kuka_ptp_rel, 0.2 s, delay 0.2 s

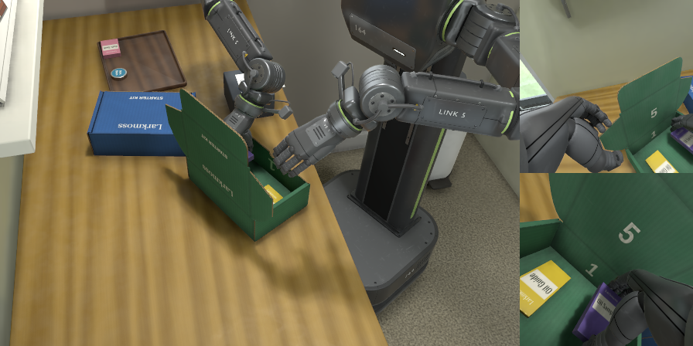R joints 92 28 -109 109 46 -70 94, 528 -51 69, 0 0 -100, 100 -1 0, 77, tips 13 -4 104, 17 86 105, 3 85 105, -10 85 102, -24 81 90. L joints 107 56 -96 104 92 -52 52, 559 153 265, -6 -42 -91, -99 14 0, 36, tips 12 -15 104, 18 -64 105, 4 -64 105, -10 -64 102, -23 -66 92. Torso joints 707. Base. Camera 1058 618 958, -45 -50 -74, -75 66 1

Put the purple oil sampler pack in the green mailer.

R: PTP_REL {A1 -1.05, A2 -0.30, A3 -0.02, A4 -0.86, A5 -0.89, A6 0.34, A7 0.05}
R: GRIP(61.9)
R: SET_index({index_x 1.4, index_y -0.7, index_z -0.1})
R: SET_ring({ring_x 0.3, ring_y -1.8, ring_z 0.1})
L: PTP_REL {A1 -0.02, A2 0.03, A3 0.01, A4 -0.03, A5 0.04, A6 0.01, A7 -0.06}
L: GRIP(36.0)
